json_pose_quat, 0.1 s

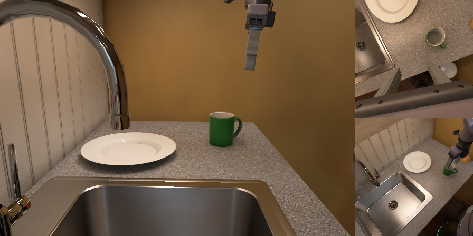R 396 206 258, 2 10 -100, 57 -82 -7, 67. Camera -25 857 306, 71 -66 -25, -68 -73 0
{"arm": {"position": [0.396, 0.206, 0.258], "rotation": [0.042, -0.954, -0.296, -0.025], "gripper": 0.067}}

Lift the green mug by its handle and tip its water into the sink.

{"arm": {"position": [0.428, 0.170, 0.229], "rotation": [0.036, -0.922, -0.383, -0.037], "gripper": 0.062}}
